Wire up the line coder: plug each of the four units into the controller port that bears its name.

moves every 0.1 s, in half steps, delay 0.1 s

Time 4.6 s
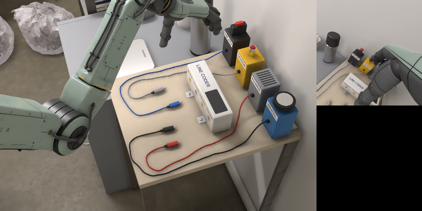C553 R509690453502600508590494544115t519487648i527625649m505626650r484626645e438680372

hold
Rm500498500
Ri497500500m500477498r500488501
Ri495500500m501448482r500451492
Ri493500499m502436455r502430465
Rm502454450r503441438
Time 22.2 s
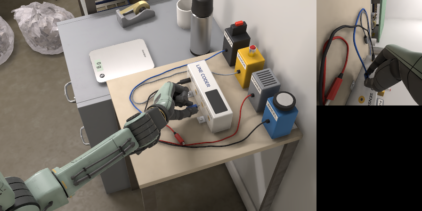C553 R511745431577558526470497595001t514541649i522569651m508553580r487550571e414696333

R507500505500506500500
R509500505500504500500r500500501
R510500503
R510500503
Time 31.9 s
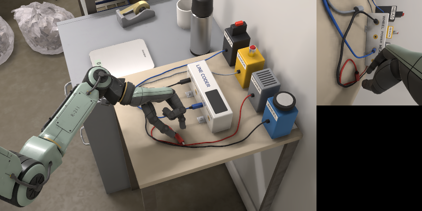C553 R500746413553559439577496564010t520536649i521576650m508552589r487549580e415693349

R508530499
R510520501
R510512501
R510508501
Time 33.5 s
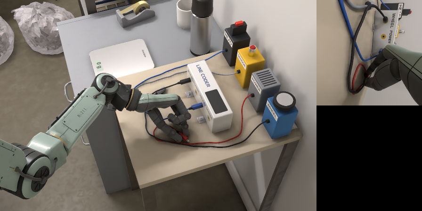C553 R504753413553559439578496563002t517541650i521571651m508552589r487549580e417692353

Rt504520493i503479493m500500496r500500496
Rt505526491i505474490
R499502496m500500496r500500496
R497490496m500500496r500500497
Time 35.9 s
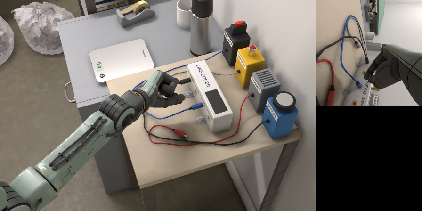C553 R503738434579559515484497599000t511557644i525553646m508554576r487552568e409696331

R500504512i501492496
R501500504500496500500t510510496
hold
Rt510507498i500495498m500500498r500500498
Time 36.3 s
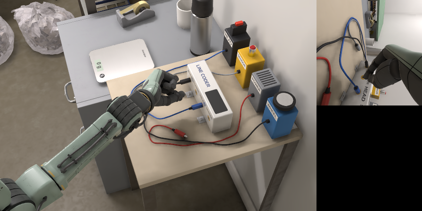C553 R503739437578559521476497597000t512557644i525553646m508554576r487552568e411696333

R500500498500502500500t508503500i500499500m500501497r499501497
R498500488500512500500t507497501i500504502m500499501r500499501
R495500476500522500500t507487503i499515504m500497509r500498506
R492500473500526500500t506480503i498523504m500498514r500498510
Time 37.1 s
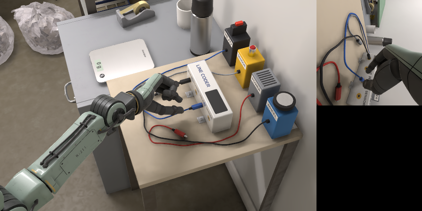C553 R502739429581559500502497600011t517536648i523577651m508553588r486549577e407696329

R495504476500532498500
R496504474500536500500i499500500
R496506472500536500500t501500500
R496512470500534500500
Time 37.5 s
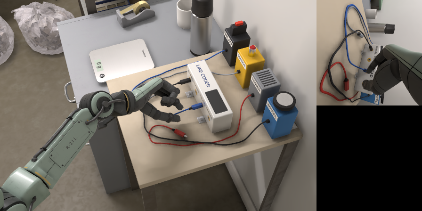C553 R501740423578559481527497596011t518535648i521577650m508553590r486548580e407696330

R496514470500528500500
R498508482500516500500
hold
hold
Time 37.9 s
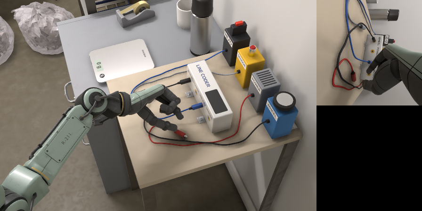C553 R500742417574559468542496591011t519535648i521577651m508553590r486548580e407696331

R500504500
R502518500500504500500
R506530497500506500500
R508534497500504500500
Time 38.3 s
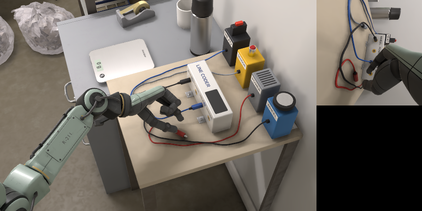C553 R500745417574559466544496590011t519535648i521577651m508553590r486548580e408696332

R508534499500502500500
R508528501
R508522503t501501501i500499500
R507516505
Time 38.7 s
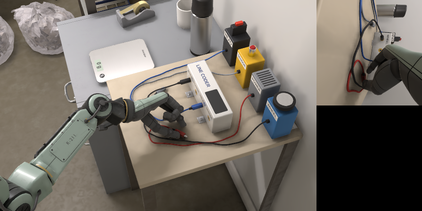C553 R502752417573559465545496589011t519535648i521577651m508553590r486548580e409696334

R505510505
hold
R502504500i499500500
hold
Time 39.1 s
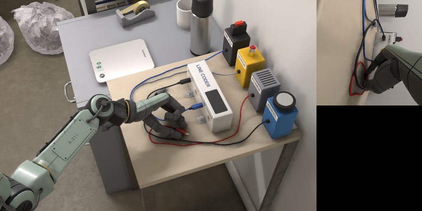C553 R503753418573559465545496589010t518535649i521576650m508553590r486548580e410696336

Rt502501499i499501499
hold
Rt502504500i500497500
Rt501505500
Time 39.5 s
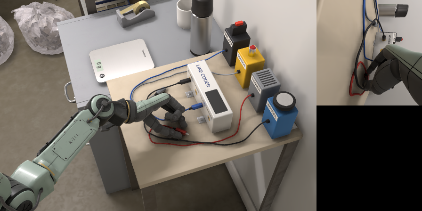C553 R503753418573559465545496589010t518535648i521576650m508553590r486548580e410696336

hold
Rt501505500i501494500
Rt501505500i501494500
Ri501493500
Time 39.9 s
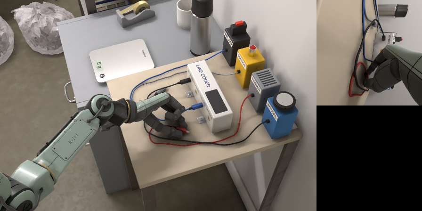C553 R503753418573559466545496589003t519541649i521573651m508553590r486548580e410696336

Ri501494498
Rt501508498i502489497m500500498r500501498
Rt502513496i503485495m500499496r500500496
Rt502514496i503484495
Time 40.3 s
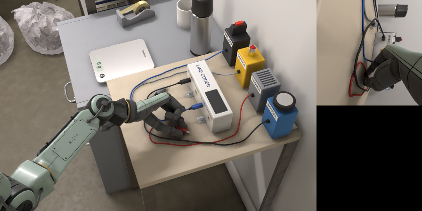C553 R503753418573559466545496589001t519542649i521571651m508553589r486549578e410696336

Rm500500496r500500497
Rm500500496r500500497
Rm500500496r500500497
Rm500500496r500501497
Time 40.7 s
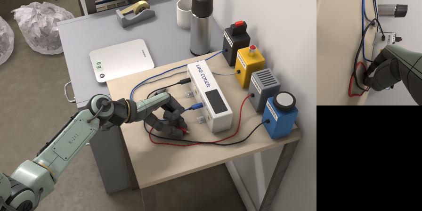C553 R503753418573559466545496589000t519543649i521571651m508552583r486548574e410696336

Rm500500496r500501497
R499500496
R499484496m500500497r500501497
R500464498498498500500
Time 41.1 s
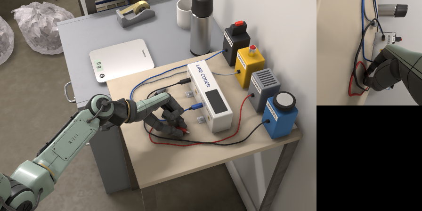C553 R503752418573559465545496589000t519543649i522570651m508552579r486549571e410696336

R498450502498484500500t501509497i501488496m500501497r500501498
R497448506500470500500t501506498i501491497m500501499r500501499
R498454514500464500500t501507498m500501501r500501500
R499466522500464500500t501509497i502490497
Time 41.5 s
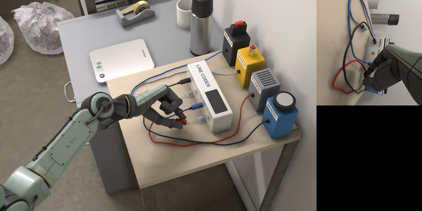C553 R502742419578559477531497595002t519541649i522570651m508553576r486551568e408696331

R500480530500466500500t501511497i502489497m499500500
R498490533500466500500t501513496i502487496m500500499r500500499
R498494531500468500500i502486496
R500498528500470500500t501514496m500500499
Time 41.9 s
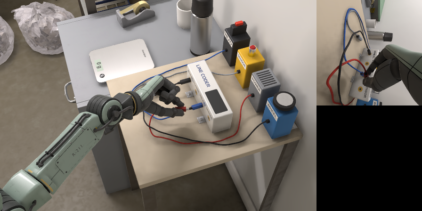C553 R502738427581559498505497600001t519541649i522570651m508554577r486551568e406696328

R502500528500472500500
R502504530502472500500
R502506532500472500500i502486495r500501500
R507512537500474500500
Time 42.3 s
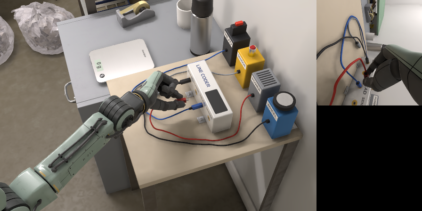C553 R503738434580558515483497599001t519542649i522570651m508554576r486551568e409696330

R512522541500476502500
R515526534500484502500t501512497i501487496
R515526522t502514496i502486495
R510520511500498500500t502513496
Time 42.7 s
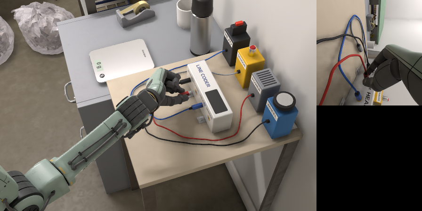C553 R505743442576559526469497595001t519541649i522570651m508554576r486552568e415695337

Rt502512497i502488496
Rt501508498i501491498
Ri500492498m500500501r500499501
Rm500500502r500499502
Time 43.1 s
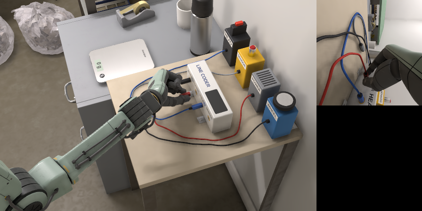C553 R506745443576559527469497595002t520541649i522570651m508554576r486552568e416695338

Rm500500503r500499502
Rr500499502
R500500500
R506500503
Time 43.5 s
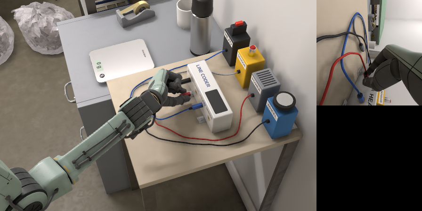C553 R506745443576559527469497595002t520541649i521570651m508554579r486551570e416695338

R513500506
R513498506
R513498504
R510500503
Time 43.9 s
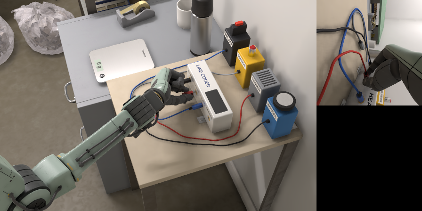C553 R509745445576559527469497595002t520541649i521570651m508554579r486550570e418695340

R508500501
Ri502490497
Rt500510497i502489496m500500499r500501499
Rt500511497i502488496m500500498r500501498
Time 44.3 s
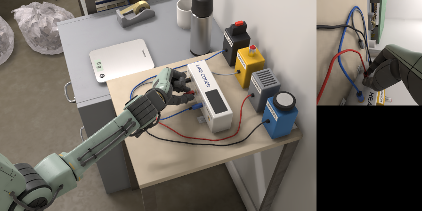C553 R509745445576559527469497595001t520541649i522570651m508554579r486550570e419694341

Rt500512497i502487496
R504498501t500517495i502483494
R508500503t502527490i505473489
R512500502t503536484i507464482
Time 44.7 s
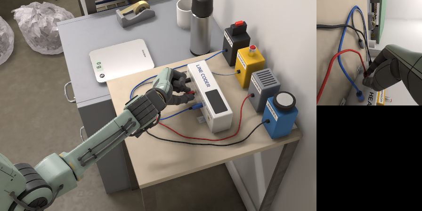C553 R509745445576559527469497595001t520542649i521569651m508554577r486551569e419694341

R513498504t503536484m500500499
R515498504r500500499
R517500506
R519500507
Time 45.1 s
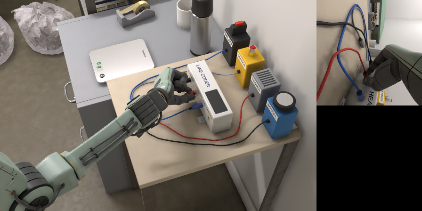C553 R510745445576559527469497595000t520543649i522569651m508554577r486551568e420694341

R523500507
R523502507
R519500505
hold
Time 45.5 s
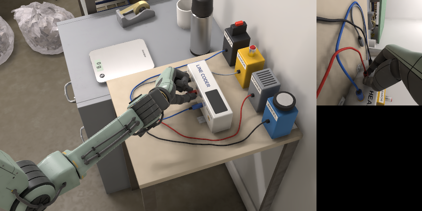C553 R511745445576559527469497595000t520543649i522569651m508554576r486551568e421694342

R519502505
hold
R517502506
R511502505
R504502501
R500502500
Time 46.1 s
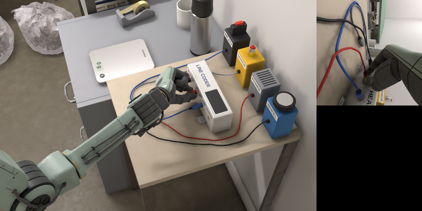C553 R511745445576559527469497595000t520543649i522569651m508554576r486551568e421694342

R496502499
hold
Rt505535484m500500499
hold
